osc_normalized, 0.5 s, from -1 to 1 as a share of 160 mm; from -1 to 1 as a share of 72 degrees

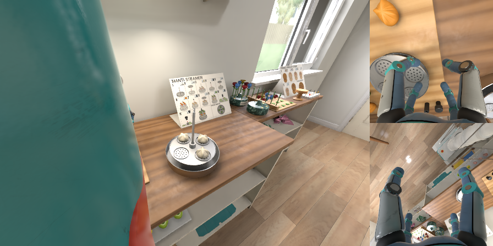R 412 -73 505, 0 0 -100, 0 100 0, 126, tips 0 -73 123, 72 0 123, 0 72 123, -72 0 123. L 119 642 106, 0 0 -100, 85 53 0, 60, tips 0 37 123, 37 0 123, 0 -37 123, -37 0 123. Base. Head 60 32. Camera 121 78 428, 42 74 -53, 87 -50 0

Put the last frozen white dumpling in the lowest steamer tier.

[0.000, 0.000, 0.000, 0.000, 0.000, 0.000, -1.00, 0.000, 0.000, 0.000, 0.000, 0.000, 0.000, 0.000, 0.000, 0.000, 0.000, 0.000, 0.000, -0.723, 0.104, -0.051, -0.005, -0.003, 0.211, 0.05, 0.000, 0.000, 0.000, 0.000, 0.000, 0.000, 0.000, 0.000, 0.000, 0.000, 0.000, 0.000, 0.000, 0.000, 0.000, 0.000, 0.000]
